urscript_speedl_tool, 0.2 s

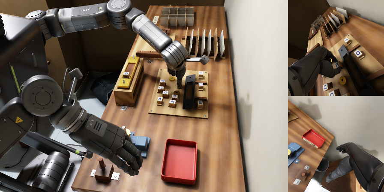R -101 487 347, 0 100 0, 98 0 -19, 96, tips 15 -12 123, 21 106 124, 4 106 125, -13 107 122, -28 104 102. L 110 647 822, 0 100 0, -20 0 -98, 8, tips 15 -29 124, 16 -61 125, 6 -44 72, -10 -40 64, -21 -39 57. Base. Camera 1480, -4 66 75, 100 6 0

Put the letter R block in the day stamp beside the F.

speedl(in_tool([0.000, 0.000, 0.000, 0.00, 0.00, 0.00]), a=5) # right
rq_move(0) # right
set_thumb([0.000, 0.000, 0.000]) # right
set_index([0.000, 0.000, 0.000]) # right
set_middle([0.000, 0.000, 0.000]) # right
set_ring([0.000, 0.000, 0.000]) # right
set_little([0.000, 0.000, 0.000]) # right
speedl(in_tool([0.000, 0.000, 0.000, 0.00, 0.00, 0.00]), a=5) # left
rq_move(255) # left
set_thumb([0.000, -0.006, -0.002]) # left
set_index([0.000, 0.000, 0.000]) # left
set_middle([0.000, -0.001, -0.011]) # left
set_ring([0.000, -0.001, -0.012]) # left
set_little([0.003, 0.003, -0.011]) # left
set_base([0.000, 0.000, 0.00])
